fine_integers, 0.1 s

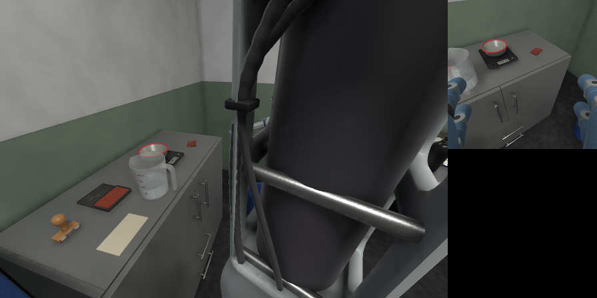R 558 -317 256, 89 -10 -44, -11 -99 1, 126, tips 18 -74 147, 18 74 147, -18 74 147, -18 -74 147. Base. Camera 299 121 466, 57 -67 -48, -76 -65 0
55792,-31701,25594,26051,-1391,16311,12610,1842,-7383,14668,1842,7364,14674,-1842,7364,14674,-1842,-7364,14673,0,0,0

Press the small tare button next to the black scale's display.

55771,-31720,25595,26043,-1400,16311,12610,1842,-7381,14669,1842,7362,14675,-1842,7362,14675,-1842,-7362,14675,2585,1101,-373
